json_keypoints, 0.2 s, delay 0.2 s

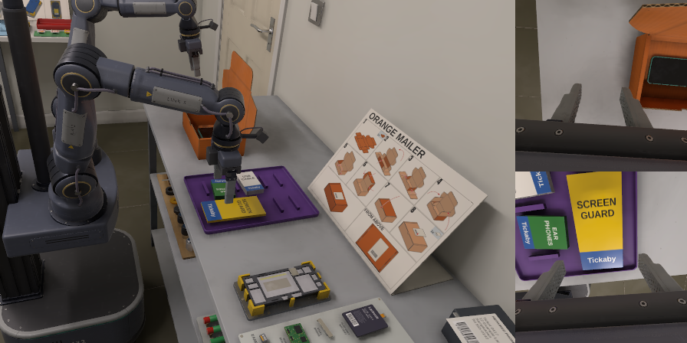R 416 -394 879, 2 1 -100, -3 -100 -1, 97. L 486 208 962, 17 0 -98, 0 -100 0, 51. Base. Camera 127 -1185 1479, 36 76 -54, 93 -35 12
{"right": {"points": [413.4, -395.4, 998.8, 417.5, -336.2, 879.3, 414.2, -452.7, 878.3]}, "left": {"points": [464.7, 208.2, 1080.3, 485.6, 172.9, 962.1, 485.8, 243.4, 962.1]}, "base": [0.0, 0.0, 0.000]}

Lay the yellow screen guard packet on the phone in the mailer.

{"right": {"points": [429.3, -395.0, 945.5, 431.5, -336.8, 825.5, 428.2, -453.3, 825.5]}, "left": {"points": [464.5, 208.1, 1080.3, 485.4, 172.6, 962.2, 485.7, 243.1, 962.1]}, "base": [0.1, -0.1, 0.000]}
